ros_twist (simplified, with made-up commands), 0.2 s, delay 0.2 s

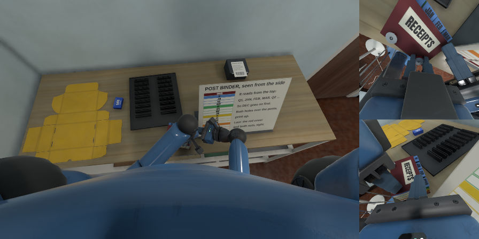R 375 -62 89, 33 81 -49, 93 -38 0, 0. L 312 -29 88, 0 0 -100, 39 -92 0, 21. Base. Head 0 66. Camera 89 0 854, 41 0 -91, 0 -100 0

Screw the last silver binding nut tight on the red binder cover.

right_twist: {linear: {x: 0.000, y: 0.000, z: 0.000}, angular: {x: 0.00, y: 0.00, z: 0.00}}
right_gripper: {position: 0.000}
left_twist: {linear: {x: 0.000, y: 0.000, z: 0.000}, angular: {x: 0.00, y: -0.01, z: -2.13}}
left_gripper: {position: 0.000}
cmd_vel: {linear: {x: 0.000, y: 0.000}, angular: {z: 0.00}}
head: {pan: 0.00, tilt: 0.00}
